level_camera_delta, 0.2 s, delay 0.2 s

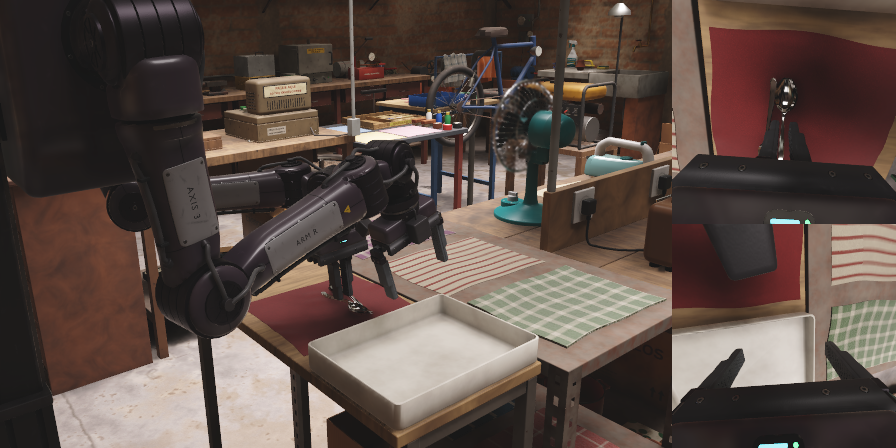R 122 406 991, 24 95 18, 77 -30 56, 110. L -4 493 1117, 9 100 -1, -81 7 -59, 13. Base. Camera 526, -1 30 95, 100 3 0

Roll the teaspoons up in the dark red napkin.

R500509515497500504477 L499481503505500496500 B500500500
